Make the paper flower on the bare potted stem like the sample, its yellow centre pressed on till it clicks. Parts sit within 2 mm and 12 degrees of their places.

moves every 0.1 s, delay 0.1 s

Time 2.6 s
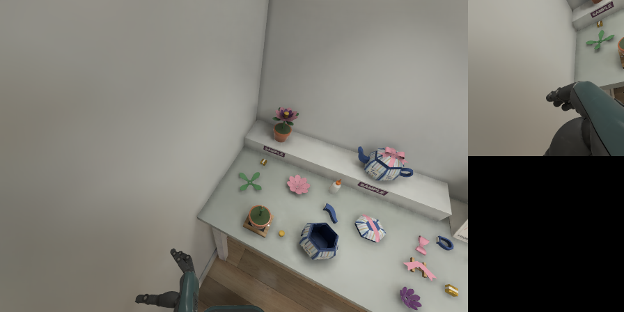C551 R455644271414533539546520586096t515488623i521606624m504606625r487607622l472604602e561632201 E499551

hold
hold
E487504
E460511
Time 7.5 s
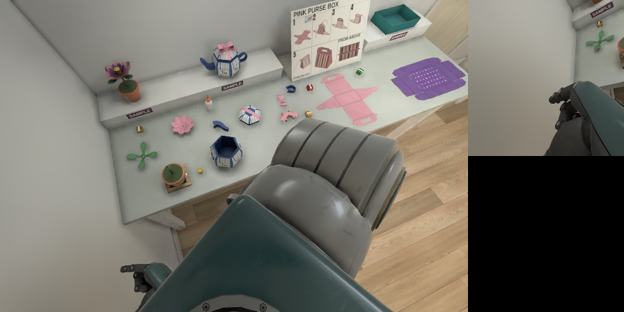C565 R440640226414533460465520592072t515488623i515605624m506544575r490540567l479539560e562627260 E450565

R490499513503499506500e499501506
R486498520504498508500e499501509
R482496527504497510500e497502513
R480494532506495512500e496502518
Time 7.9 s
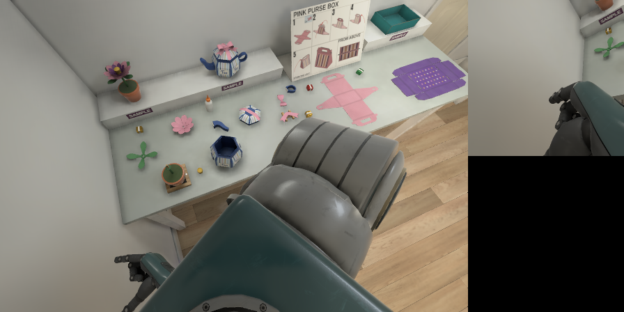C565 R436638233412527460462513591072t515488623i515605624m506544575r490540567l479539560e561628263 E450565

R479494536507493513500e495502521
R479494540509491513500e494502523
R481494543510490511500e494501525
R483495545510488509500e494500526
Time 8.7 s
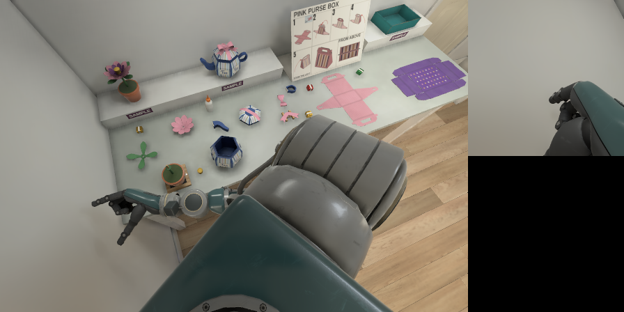C565 R423635269424520438435478573072t515488623i515605624m506544575r490540567l479539560e556628282 E450565

R503506560511490489500e495494528
R507504562510492487500e495492527
R510502562508495485500e496492525
R514500561507498484500e496492522
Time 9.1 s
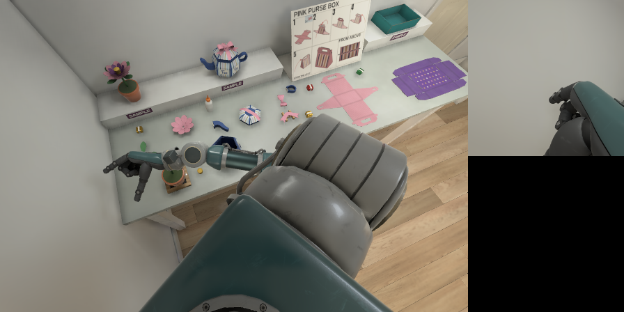C565 R425638295438541433422480560072t515488623i515605624m506544575r490540567l479539560e554626294 E450565

R516499557506501484500e498492520
R517497551504503486500e498492517
R516495544503503488500e499493515
R515495535502503490500e499494512
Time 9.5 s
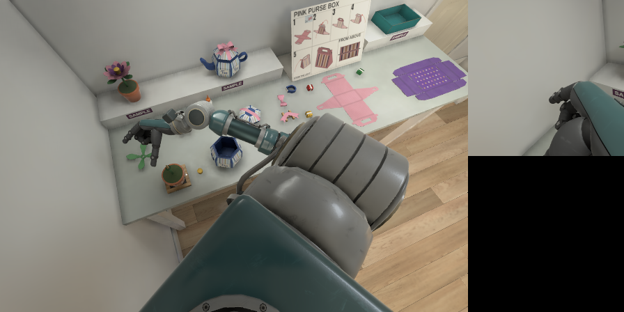C565 R432638319447558438421493560072t515488623i515605624m506544575r490540567l479539560e552622302 E450565

R512496526502503492500e499496509
R508497515501503495500e500497505
R503498505501501497500e500498503
R501499500501500499500
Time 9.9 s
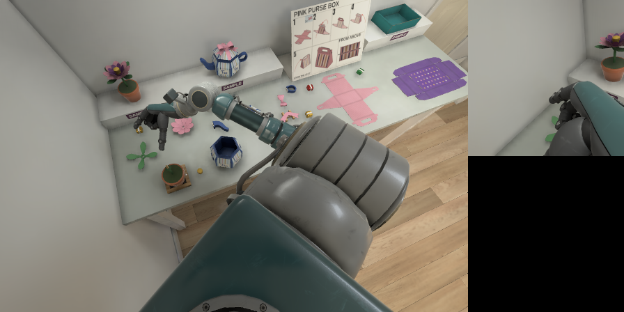C565 R437637329451564441423500564072t515488623i515605624m506544575r490540567l479539560e552620306 E450565

hold
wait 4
R500499497
R500499496
R500499497
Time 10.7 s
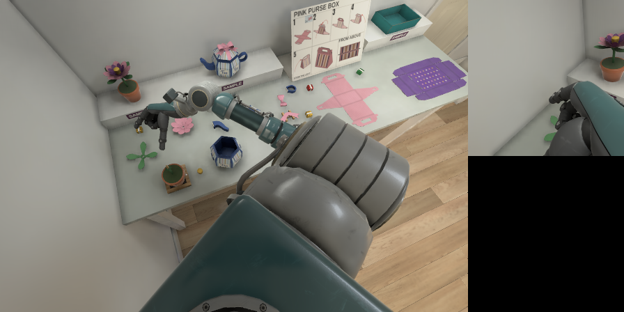C565 R437637329452565441423500563072t515488623i515605624m506544575r490540567l479539560e552620306 E450565

hold
hold
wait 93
R496508501t500501500i500496501
R490518505501500499500t500506502i500488502
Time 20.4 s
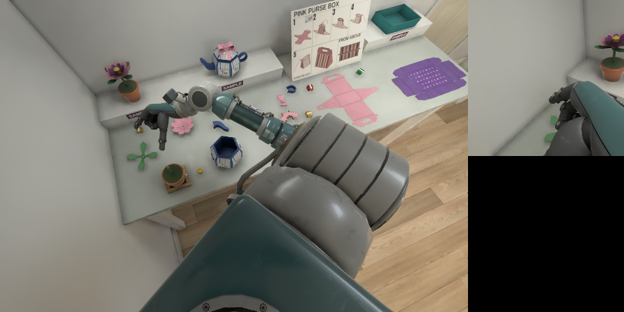C565 R436638329452565441423500563072t515488623i515605624m506544575r490540567l479539560e552620306 E450565

R484528509502500499500t500511501i500483497
R481535511502500498500t500514500i500487494
R479539513503500497500t500511497i500489487
R478541513505500497500t500509493i501489486
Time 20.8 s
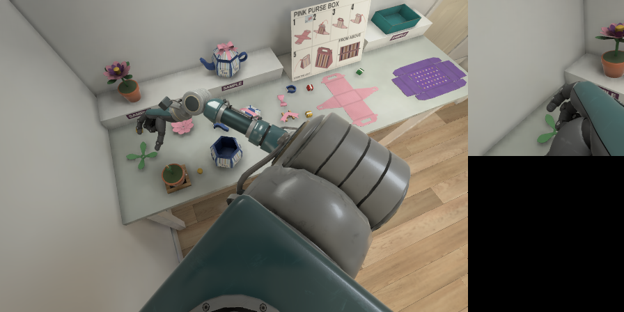C565 R430651334453567442422501563048t515502624i515586620m506544575r490540567l479539560e545622306 E450565

R478541513507501495500t500511486i501489490
R478541512508501493500t501510486i502490496
R478540513510500492500t501511489i501494499
R478539512512500491500t501511495i501495499
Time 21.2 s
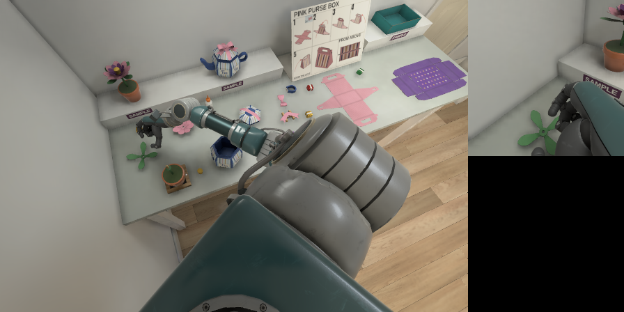C565 R421669340459575449422501563028t516515609i517572608m506544575r490540567l479539560e531624307 E450565

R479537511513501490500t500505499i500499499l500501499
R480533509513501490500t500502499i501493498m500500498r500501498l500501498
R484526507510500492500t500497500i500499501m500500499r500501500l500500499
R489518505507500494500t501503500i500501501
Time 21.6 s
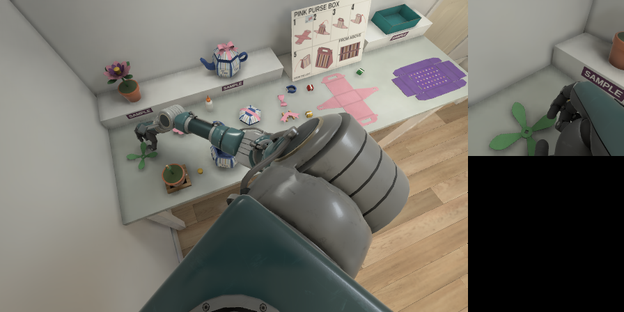C565 R413685346470588463422500563018t517522606i518566606m506544574r490540565l479539559e517623308 E450565

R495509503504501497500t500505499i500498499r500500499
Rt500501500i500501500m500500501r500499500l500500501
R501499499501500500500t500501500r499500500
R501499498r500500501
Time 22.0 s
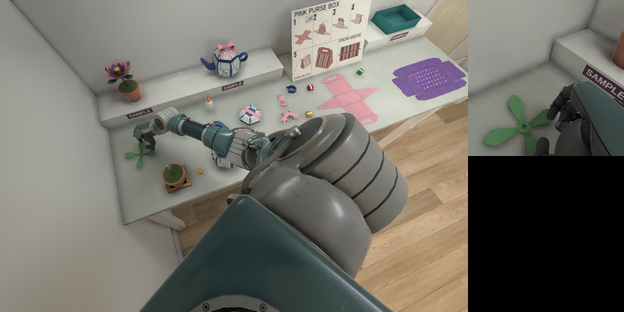C565 R411688347474591467423500563016t517525606i518567607m506544574r490540566l479539559e511622308 E450565

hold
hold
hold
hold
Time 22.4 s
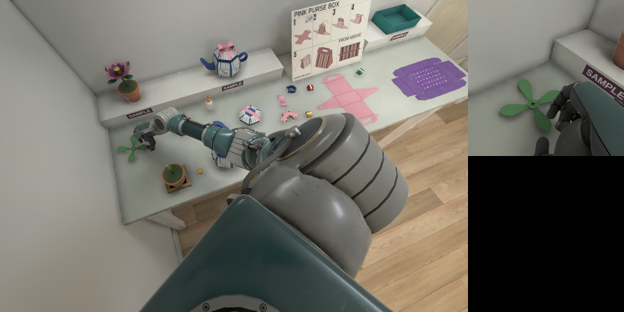C565 R411688347474591467423500563015t517526606i517568608m506544574r490540566l479539560e511622308 E450565

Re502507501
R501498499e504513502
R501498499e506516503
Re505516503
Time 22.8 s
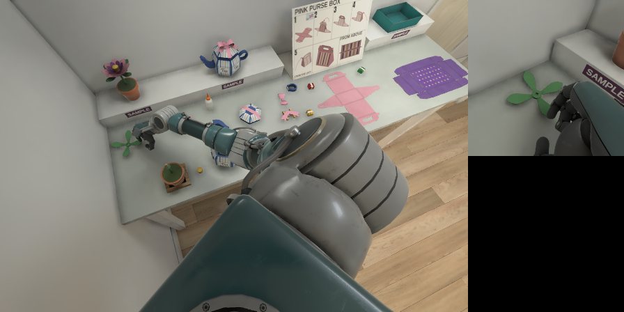C565 R411685347474591467423500563015t517526606i517568608m506544574r490540566l479539560e512622308 E450565

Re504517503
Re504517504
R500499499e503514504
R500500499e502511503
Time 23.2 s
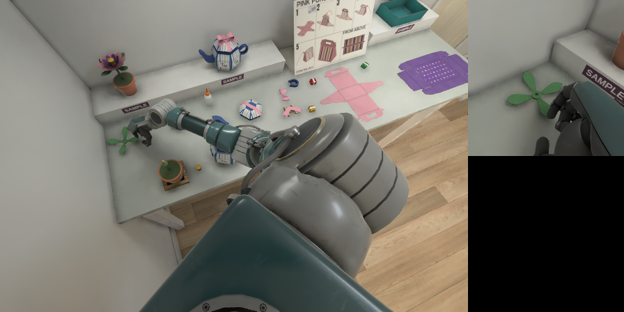C565 R411677347474591467423500563015t517526606i517568608m506544574r490540566l479539560e515621309 E450565

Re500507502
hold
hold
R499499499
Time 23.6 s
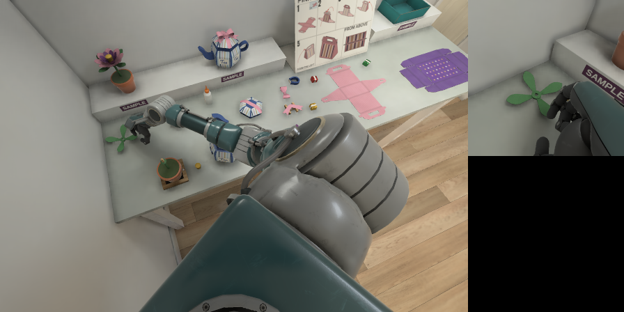C565 R411674347474591467423500563015t517526606i517568608m506544574r490540566l479539560e515622310 E450565

R491498501503500498500
R481495503506500495500
R471493504509500493500
R467492506510499492500
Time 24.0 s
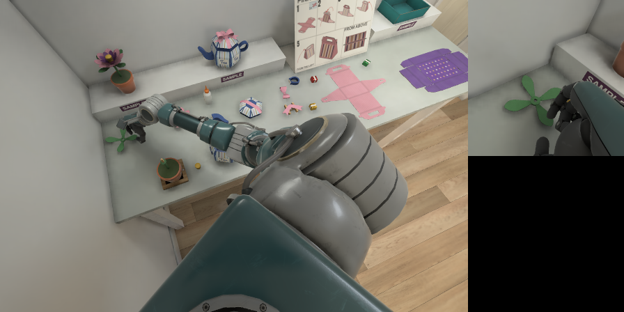C565 R405673349478594472423500563015t517526606i517568608m506544574r490540566l479539560e511621311 E450565

R465491507511499491500
R466490507511500491500
R472492504509500493500
R479494503507500495500
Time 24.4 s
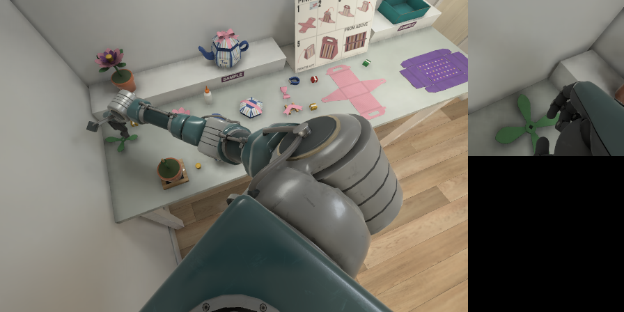C565 R392670353490599487422501563015t517526606i517568608m506544574r490540566l479539560e494614312 E450565

R490497501
hold
hold
hold
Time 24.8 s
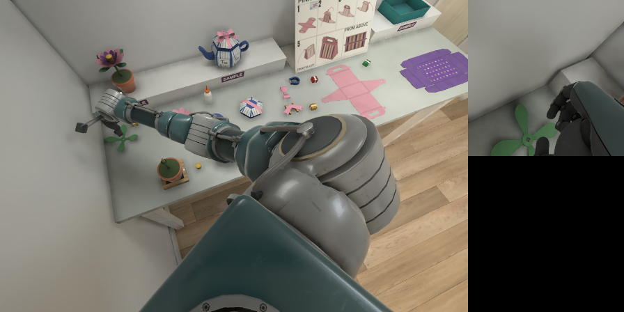C565 R388669354493599491422500563015t517526606i517568608m506544574r490540566l479539560e486609311 E450565

hold
R500504498e498503500
R500512498e498511500
R500520498e497518500
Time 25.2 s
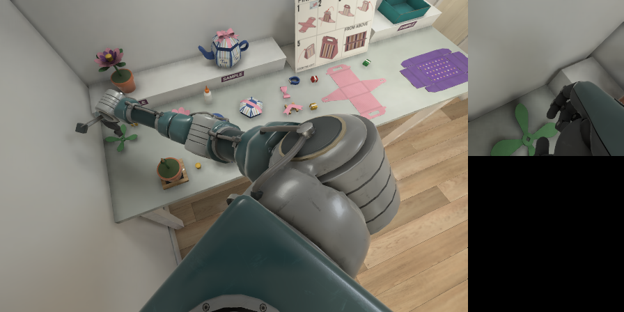C565 R388669354493599491422500563015t517526606i517568608m506544574r490540566l479539560e486609311 E450565

R500523499e497520500
R500522499e498520500
R500517499e499520501
R500508498
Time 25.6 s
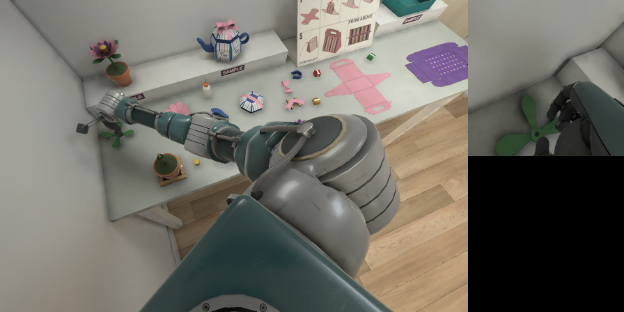C565 R388670354493599491422500563015t517526606i517568608m506544574r490540566l479539560e486608311 E450565

hold
hold
hold
hold
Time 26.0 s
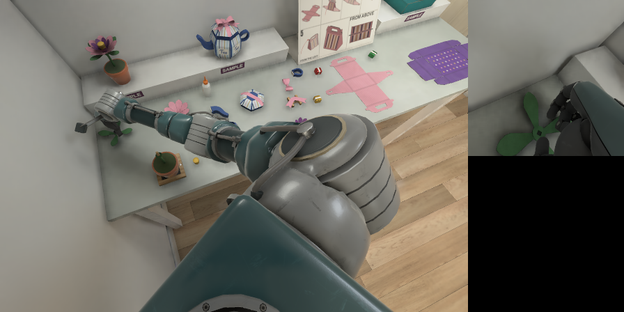C565 R388669354493599491422500563015t517526606i517568608m506544574r490540566l479539560e486609311 E450565

R501507499501500500500
R501514499
R501517499
R500513499
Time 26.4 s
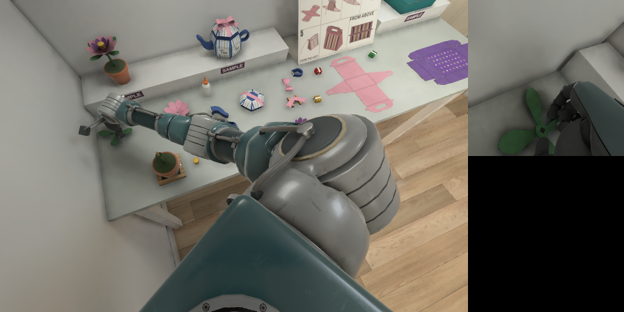C565 R388673354493599491422500563015t517526606i517568608m506544574r490540566l479539560e485609311 E450565

R500507498
R501502498
hold
hold
Rt500502500i500497500
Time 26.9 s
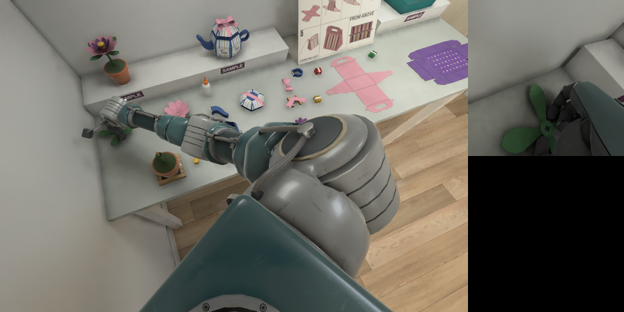C565 R388676354493599492422500563015t517526606i517568608m506544574r490540566l479539560e484609310 E450565

R501500499t500505500i500495500
hold
Ri500495500
Ri500495500
Rt500497500i500499500
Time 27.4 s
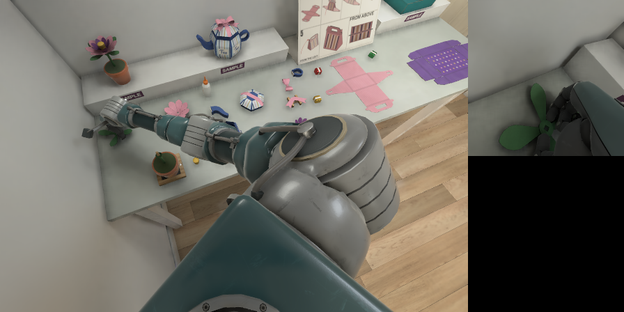C565 R388676354493599492422500563009t517530606i518564608m506544574r490540566l479539560e484609310 E450565

Rt500500499i500498499m500500499r500500498l500500499
Rt500501499m500500497r500500497l501500497
Rt500503499i500497499r500500497
Rm500500497r500500497l501500497
